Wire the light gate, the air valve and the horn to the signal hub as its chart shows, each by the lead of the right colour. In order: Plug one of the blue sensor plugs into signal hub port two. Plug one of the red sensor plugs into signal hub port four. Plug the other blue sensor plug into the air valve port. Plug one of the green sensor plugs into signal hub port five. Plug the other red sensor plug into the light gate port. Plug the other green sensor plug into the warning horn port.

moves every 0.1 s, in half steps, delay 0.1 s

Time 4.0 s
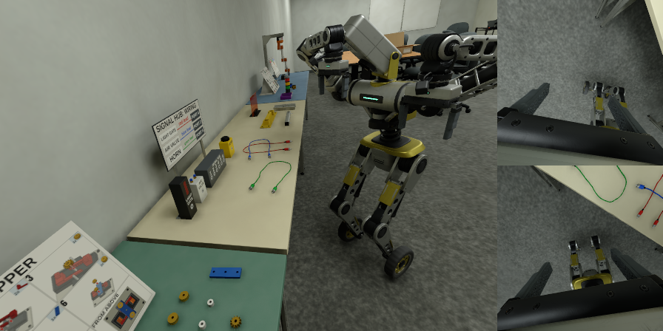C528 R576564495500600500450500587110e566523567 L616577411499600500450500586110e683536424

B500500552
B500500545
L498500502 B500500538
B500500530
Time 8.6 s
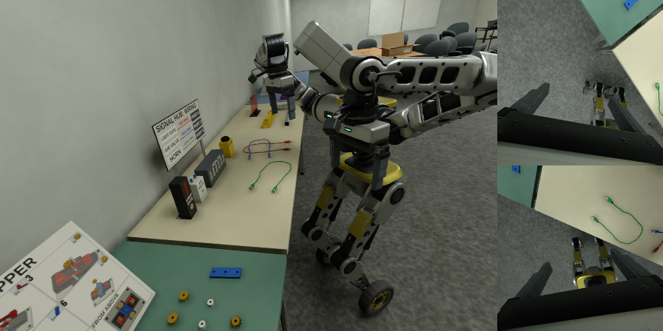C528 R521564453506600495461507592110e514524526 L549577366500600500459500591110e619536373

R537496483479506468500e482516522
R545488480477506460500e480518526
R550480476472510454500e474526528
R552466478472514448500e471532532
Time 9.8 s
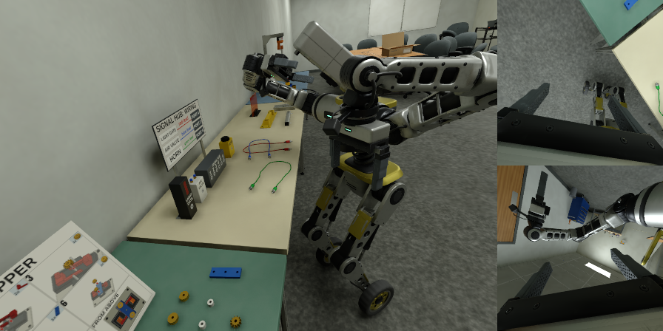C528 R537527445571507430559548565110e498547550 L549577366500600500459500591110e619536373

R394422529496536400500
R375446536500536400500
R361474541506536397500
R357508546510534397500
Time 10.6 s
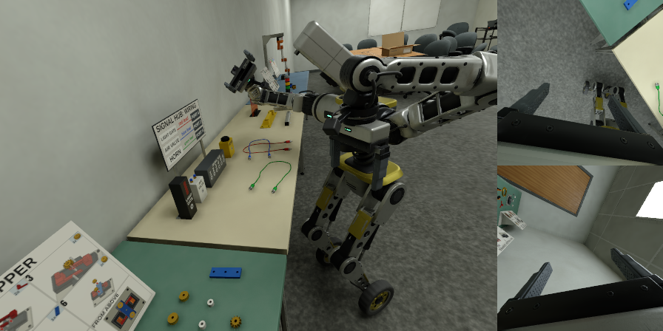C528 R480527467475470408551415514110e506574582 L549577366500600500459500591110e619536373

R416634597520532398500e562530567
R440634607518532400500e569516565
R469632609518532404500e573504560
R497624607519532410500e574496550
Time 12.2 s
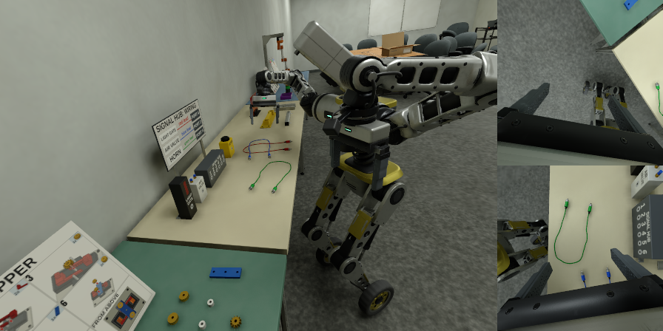C528 R506594530492592461400492502110e555559606 L549577366500600500459500591110e619536373

R523502510507502487500
R512500505
R504500502502500498500
hold
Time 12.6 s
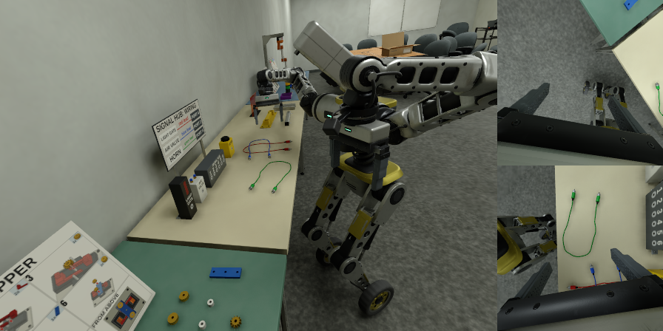C528 R511594532499594466400500503110e557556605 L549577366500600500459500591110e619536373

R498500500500500500500
hold
R498502502500500500460
R491510509500500500460
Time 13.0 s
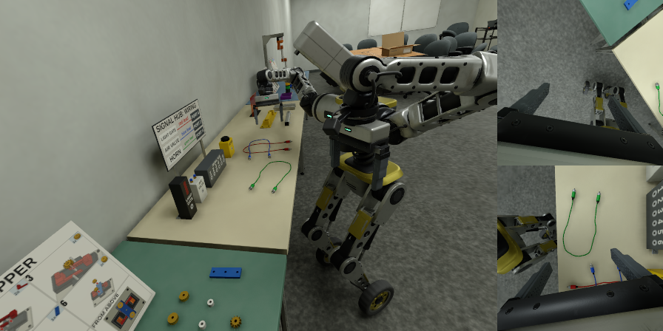C528 R511595532499594466400500503110e557556605 L549577366500600500459500591110e619536373

R480522520500500500460
R463536533500500500460
R448550546498500500464
R436564557
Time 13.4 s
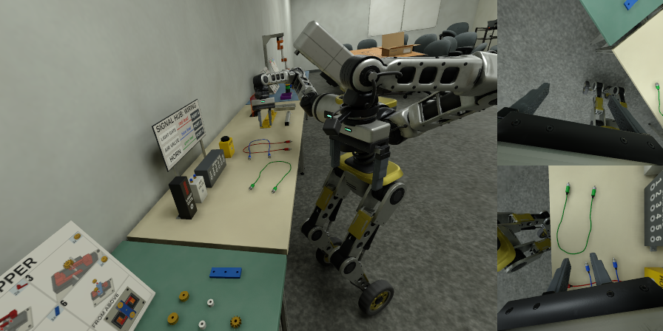C528 R503602539499594465400501503032e557558605 L549577366500600500459500591110e619536373

R429572566
R427574568
R427574568
R431578562
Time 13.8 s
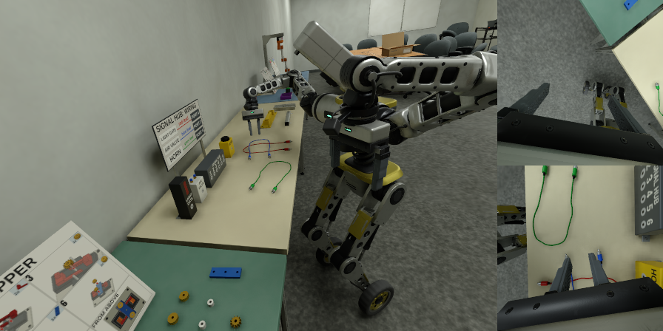C528 R489616552500594465400501503032e553560605 L549577366500600500459500591110e619536373

R440578549
R456572530
R471562512
R486546497
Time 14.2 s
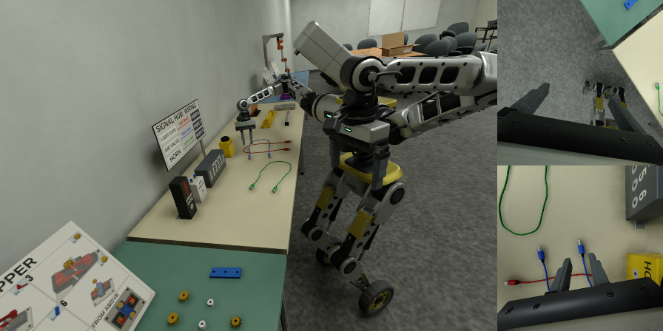C528 R477634561500594465400501503032e543567605 L549577366500600500459500591110e619536373

R495530492
R500514494
hold
hold
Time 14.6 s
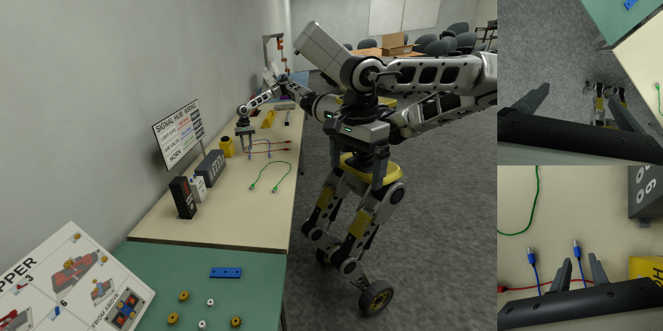C528 R476638560499594465400500503032e541568605 L549577366500600500459500591110e619536373

R502502500
R504508498
R504516496
R505528492500500502500
R507538487
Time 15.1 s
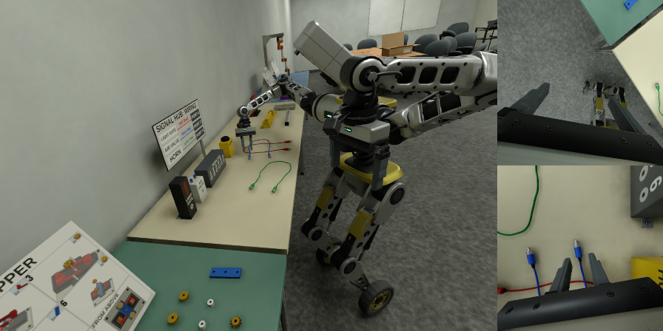C528 R477640559499594465400500503032e541568605 L549577366500600500459500591110e619536373

R505536488
R503530488
R501522492
R500514496
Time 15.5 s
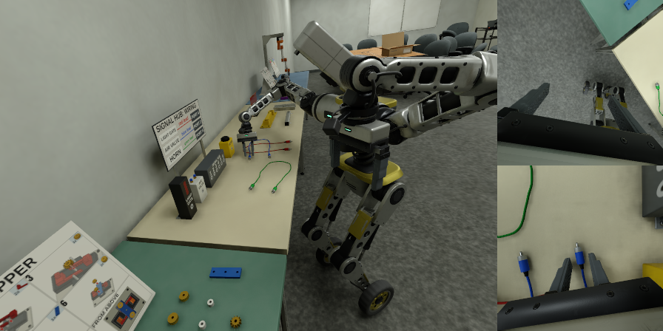C528 R478649556499594465400500503032e539570604 L549577366500600500459500591110e619536373

hold
hold
R500500500502500500468
hold
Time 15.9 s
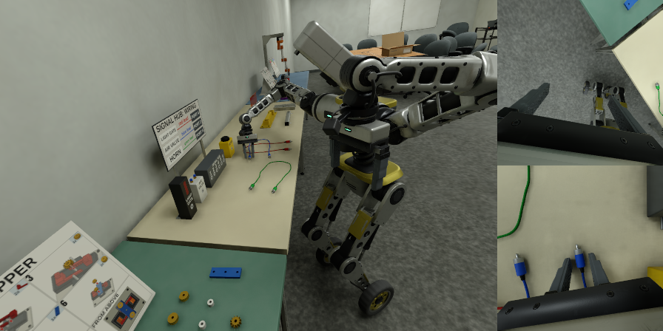C528 R478650556498594465400500503032e539570604 L549577366500600500459500591110e619536373

hold
hold
hold
hold
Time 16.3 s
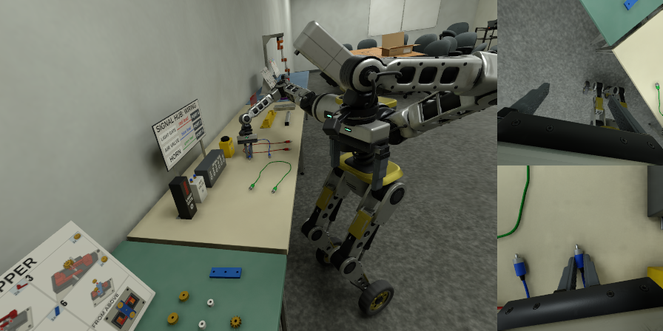C528 R478650556498594466400500503014e539570604 L549577366500600500459500591110e619536373

R500484500500504500500
R500466498500508500500
R495442492500524500500
R491426483500544500500
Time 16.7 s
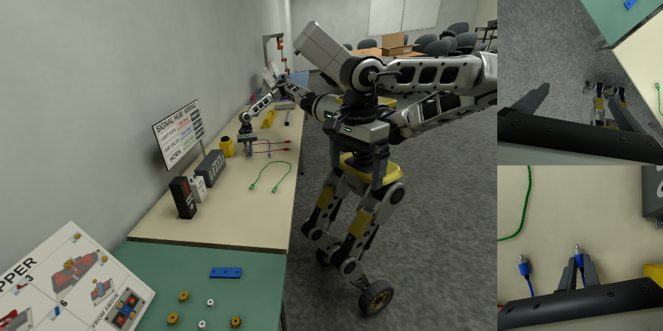C528 R478646556497594466400499506014e540569604 L549577366500600500459500591110e619536373

R484428455500558500500
R478442426498566498500
R473466410498566498500
R472488406500566498500
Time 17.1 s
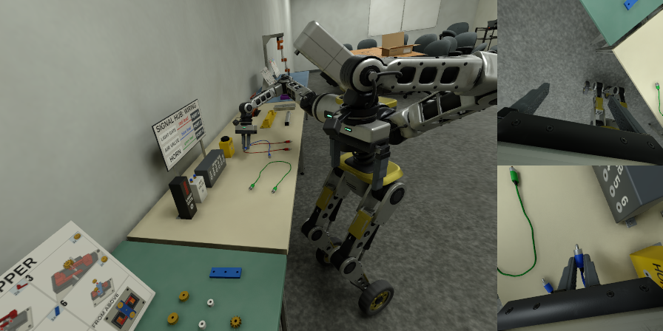C528 R475631546484594470411500546014e541567604 L549577366500600500459500591110e619536373

R472500400500568500500
R469502394500574500500
R465502388498578500500e384614401
R465502386498578500500e387594369
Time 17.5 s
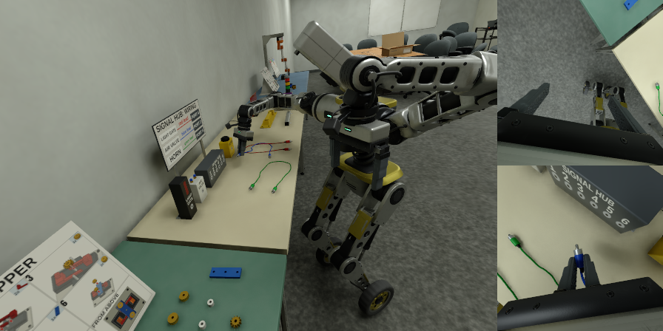C528 R467630521471594484452500588014e514593589 L549577366500600500459500591110e619536373

R459508395500576500500e404568359
R449522414500574500500
R441532441500562502500
R442540475500542500500
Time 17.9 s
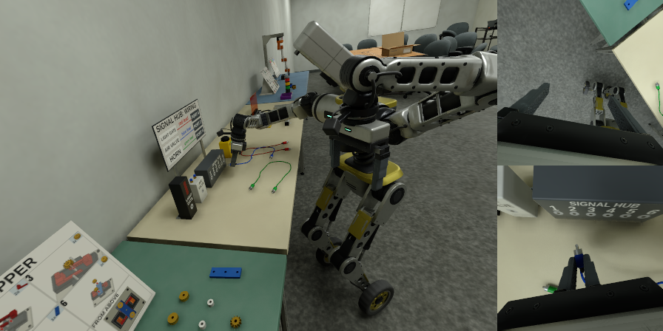C528 R457633500467594502507500600014e498605561 L549577366500600500459500591110e619536373

R450538498498524500500
R462528505498510500500
R478518506500502500500
hold
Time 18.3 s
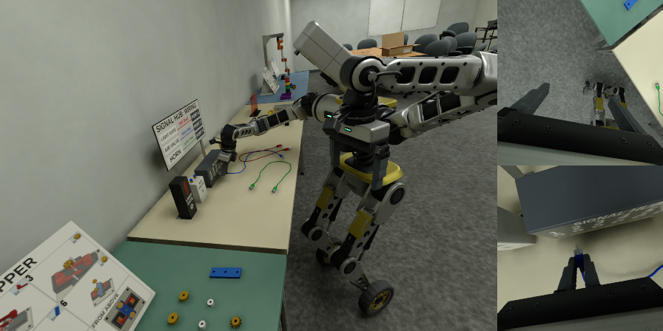C528 R448639499468594507523501597014e497606557 L549577366500600500459500591110e619536373

hold
hold
hold
R493502511500500502500
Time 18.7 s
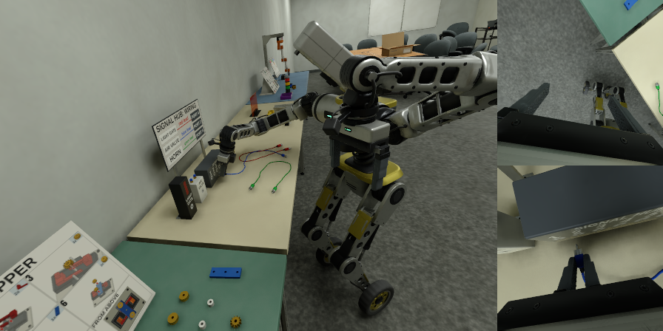C528 R447640499468594507523500597014e497606557 L549577366500600500459500591110e619536373

R486504519
R483502515
R483500507
R480498504
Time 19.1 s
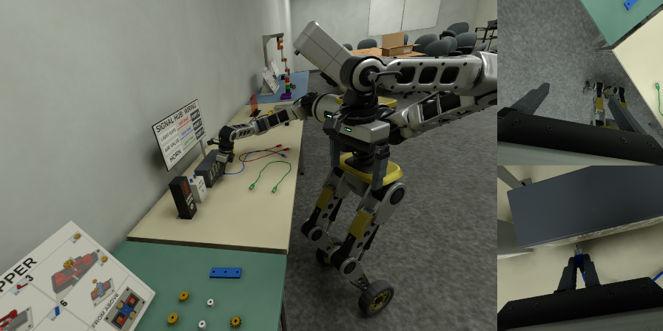C528 R444641502467594507523500597014e498606559 L549577366500600500459500591110e619536373

R478500504
R474500506
R471502508
R474502506500500504500
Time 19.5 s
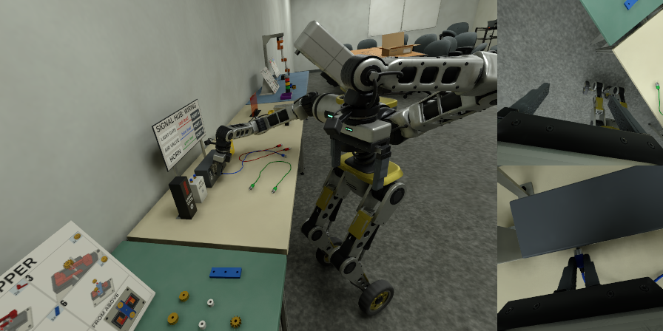C528 R441640503468595507522500598014e497605557 L549577366499600500459500591110e619536373

hold
hold
R492502503
R504502500
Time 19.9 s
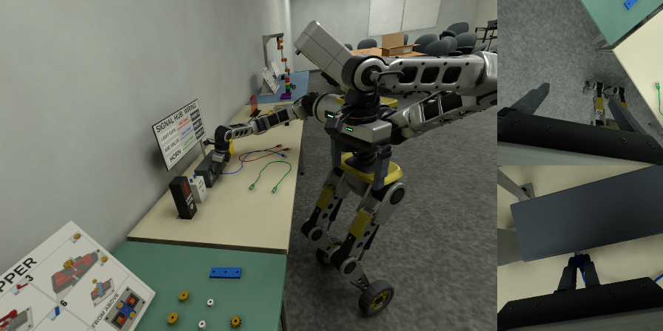C528 R441640503469595507522500598014e497605557 L549577366499600500459500591110e619536373

R506502500
hold
hold
R502500500500500498511
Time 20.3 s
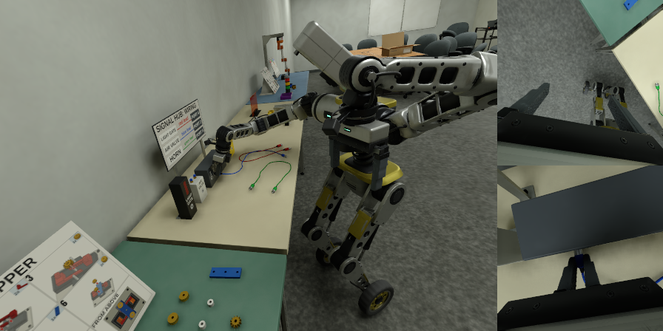C528 R441641503466594507522501598014e497606558 L548577366500600500459500591110e619536373

R500500500
hold
hold
hold
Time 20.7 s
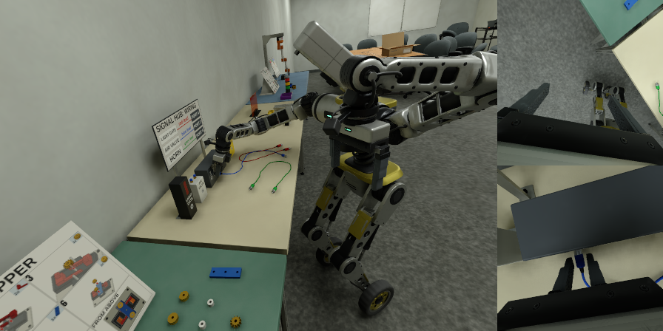C528 R441641503467594507522501598025e497606558 L549577366500600500459500591110e619536373

hold
hold
hold
hold
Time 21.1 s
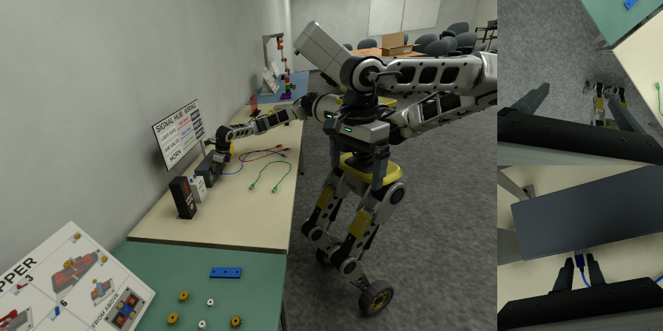C528 R441641503467594507522501598025e497606558 L549577366500600500459500591110e619536373

hold
hold
hold
hold
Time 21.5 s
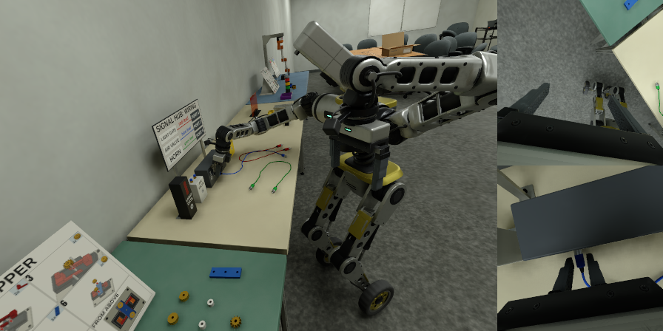C528 R441641503467594507522501598025e497606558 L549577366500600500459500591110e619536373

R506488500
R512470499
R522446496
R536428495502500500507e490470503
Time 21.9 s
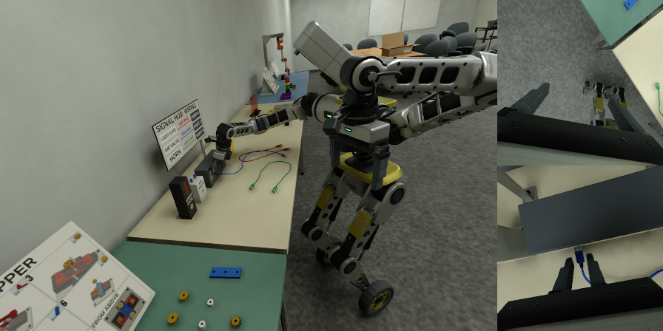C528 R444634502467594507522501598025e497604558 L549577366500600500459500591110e619536373

R552412494e487444511
R564404495e487424519
R568408496e489416515
R568416496e493424511
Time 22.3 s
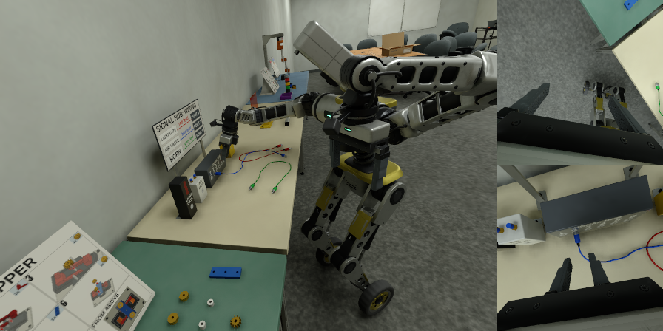C528 R455616501466594508522500598032e495594560 L549577366500600500459500591110e619536373

R558428497e496432506
R546442496e500442504
R532460497e502456504
R520478498e502472504
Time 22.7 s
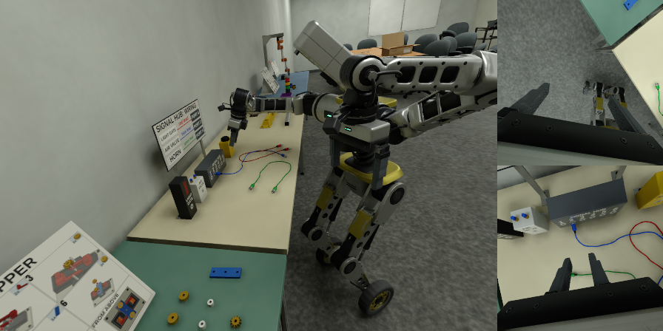C528 R467601500466594508522500598032e494576563 L549577366499600500459500591110e619536373

R508490499e500492498
Re500496500
R500500500
hold
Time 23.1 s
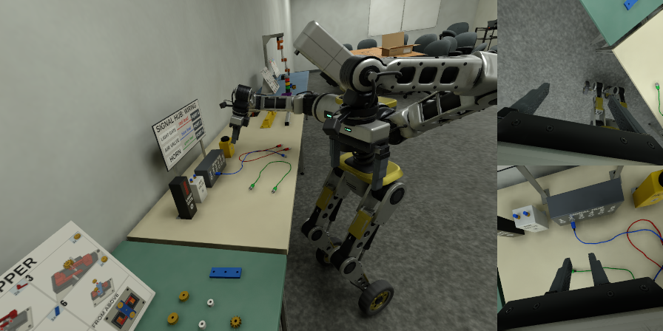C528 R468600500467594508522500598032e494575562 L549577366500600500459500591110e619536373

B500500499
B504500489
B510500472
R498502502 B515499456
L494502501 B518499447
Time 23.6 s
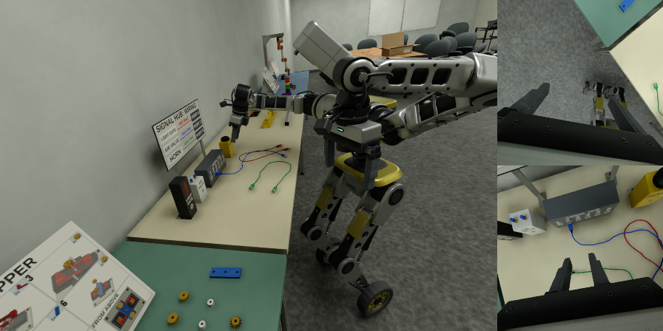C528 R467599507467594510528500596032e497575569 L539577368499600500465500594110e607536370

B518499447
B515500457
L502500500 B509500475
L504498499
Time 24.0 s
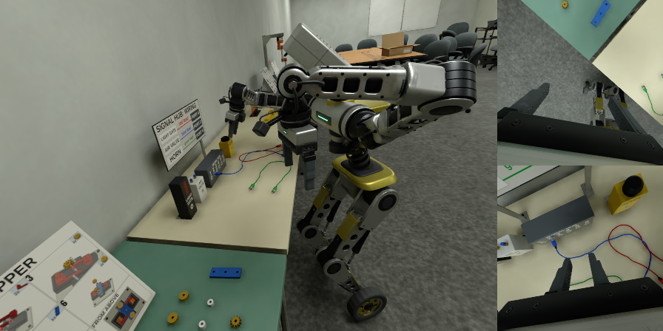C528 R464600523469594514541500591032e502575579 L515577375500600500479500598110e585536368

R501498498 L506498498
hold
hold
hold
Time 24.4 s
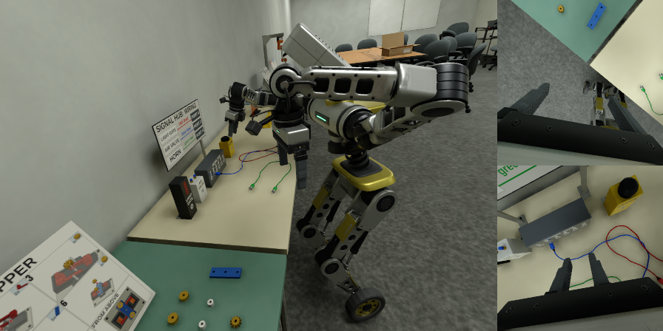C528 R464600523469594514541500591032e502575579 L515577375500600500479500598110e586536368

hold
R506504507500490500500e511498516
R513508515500476500500e524496533
R521512521500458500500
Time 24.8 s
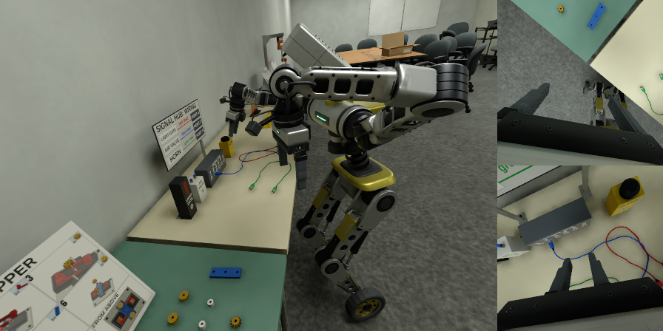C528 R465600524468594513536500593032e503575580 L515577375500600500479500598110e586536368

R526518526500444500500
R530522531500432500500
R535522535500422500500
R538522537499418498500
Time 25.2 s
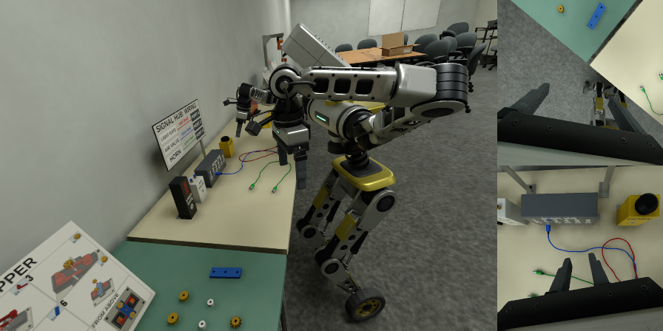C528 R472605531466594495483500599032e518578596 L515577375500600500479500598110e586536368

R538522537499418498500
R540524536500416500500
R542524536500416500500
R540522538500418500500
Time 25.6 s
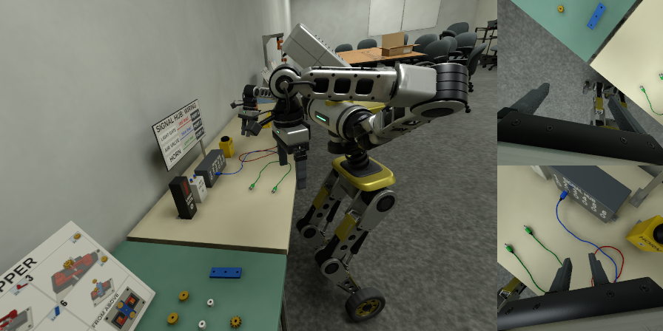C528 R480610538475594477434500575032e533579605 L515577375500600500479500598110e586536368

R540522538500418500500
R543524539500416500500
R543524541500416500500
R544524543500416500500
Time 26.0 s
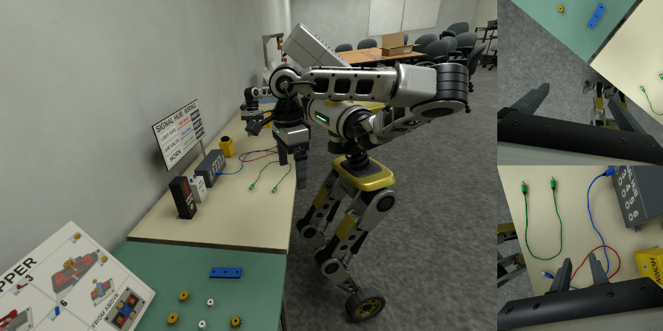C528 R489615547493594466402500522032e547577610 L515577375500600500479500598110e586536368

R542522544501416502500
R544524543502418501500
R545524545502418499500
R543522546500416500500e505506503
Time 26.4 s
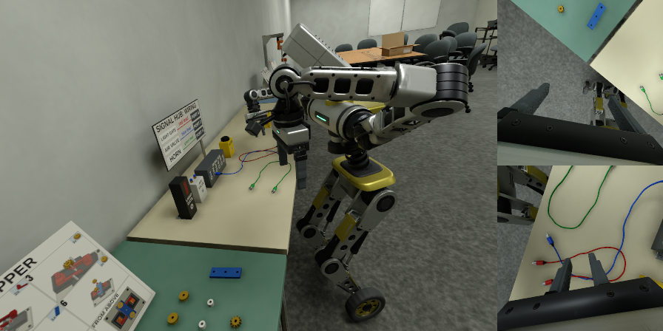C528 R499620557513594469408500460032e553576611 L515577375500600500479500598110e586536368

R541522548500416500500
R539524549500418500500
R539526549502418499500
R539528547500416500500
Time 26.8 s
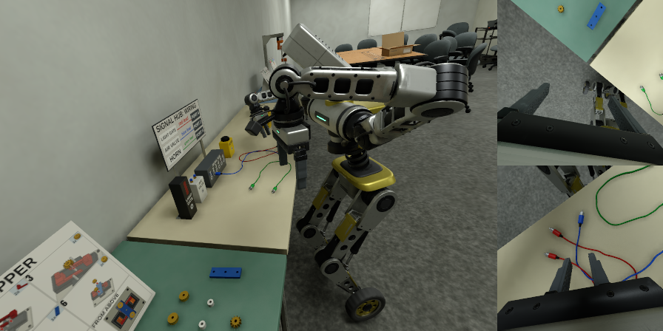C528 R508625567530594483450500413032e555576611 L515577375500600500479500598110e586536368

R536528546500418500500
R533530542500420500500
R530534539500424500500
R523534529500436500500
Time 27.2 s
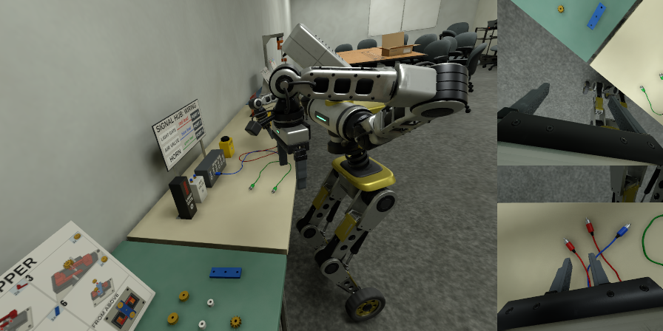C528 R516632577534594503510500400032e559575611 L515577375500600500479500598110e586536368

R516532520500450500500e515500502
R512530513500466500500
R509524508500482500500
R506514505500492500500
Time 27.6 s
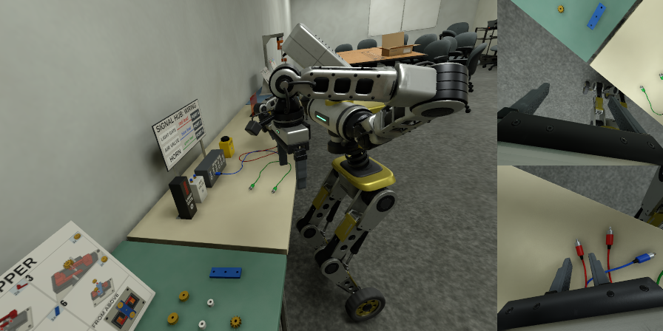C528 R520639582531594515543500410032e562574611 L515577375500600500479500598110e586536368

hold
hold
R502512499
R507526502501498502500
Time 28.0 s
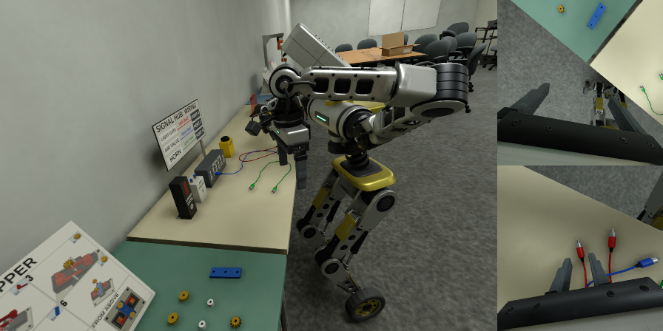C528 R520640582531594515544500410032e562574611 L515577375500600500479500598110e586536368

R509536503
R512540505500498500500
R509532503
R505520503
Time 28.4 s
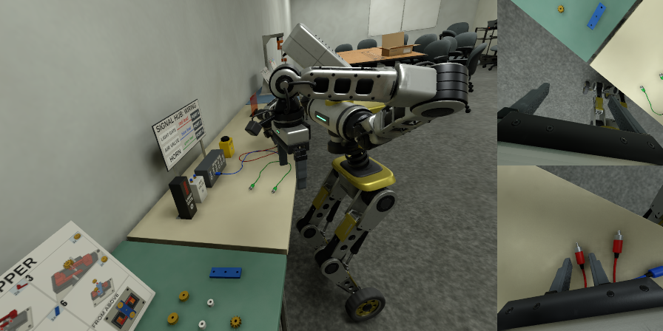C528 R522648583531594516546500411032e563573611 L515577375500600500479500598110e586536368

R502508501
hold
hold
R500500500500500500468
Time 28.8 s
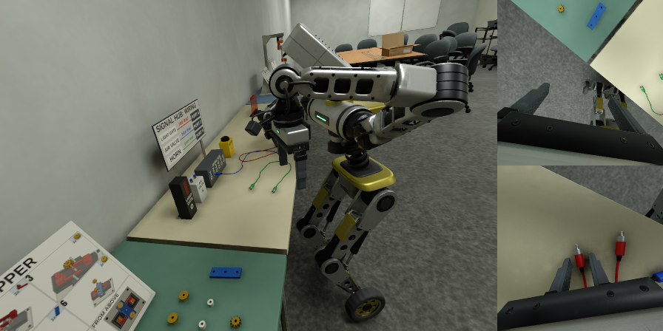C528 R523650583530594516546500411032e562573611 L515577375500600500479500598110e586536368

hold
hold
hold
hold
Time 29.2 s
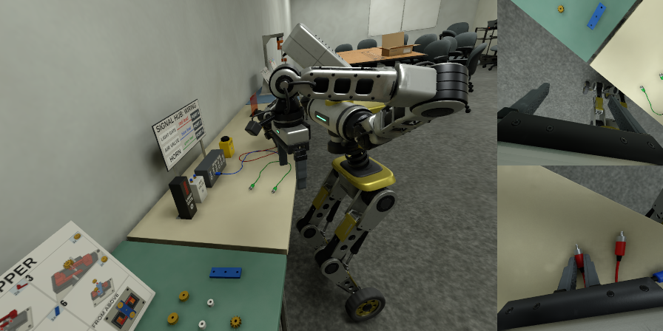C528 R523650583530594516546500411014e562573611 L515577375500600500479500598110e586536368

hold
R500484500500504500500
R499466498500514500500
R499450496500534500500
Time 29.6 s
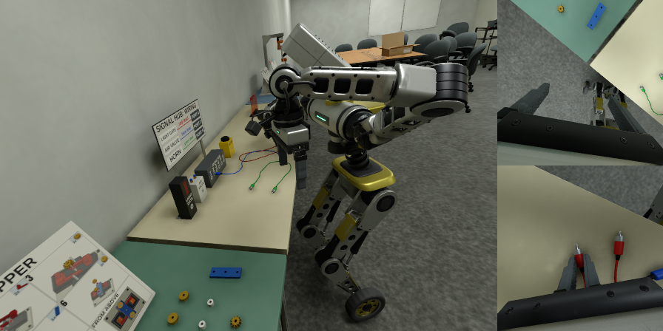C528 R522647583531594515543500410014e563573611 L515577375500600500479500598110e586536368

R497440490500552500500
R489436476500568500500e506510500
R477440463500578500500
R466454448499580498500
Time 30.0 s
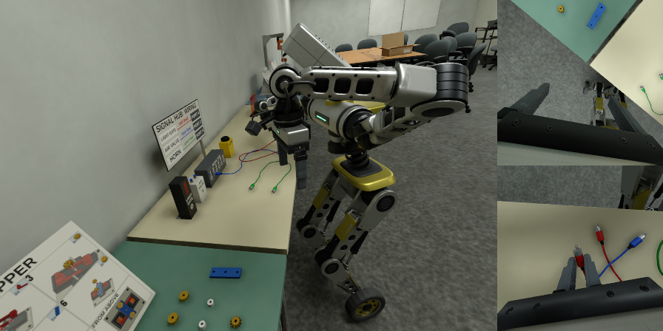C528 R520633578533594498493500400014e566573611 L515577375500600500479500598110e586536368

R459470437499580498500
R453486433500580500500
R449496432500582500500
R449502432500582500500
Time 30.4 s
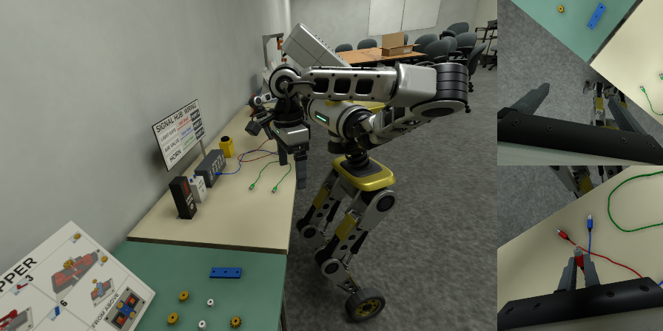C528 R510628563527594479437500422014e557575611 L515577375500600500479500598110e586536368

R449502434500582500500
R447502434500582500500
R447502434500582500500
R448502436500582500500
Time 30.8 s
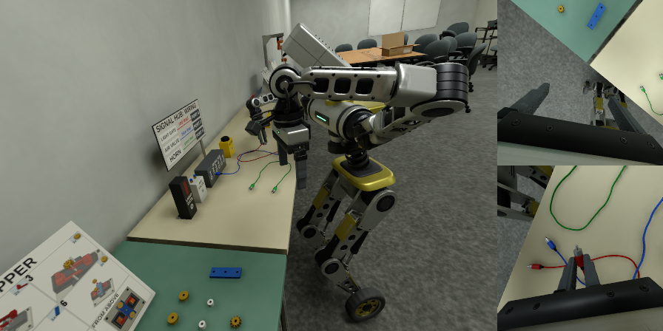C528 R499629550512594468406501467014e552576611 L515577375500600500479500598110e586536368

R446500437501582502500
R446500439501582502500
R447502441498582501500
R447502441498582501500
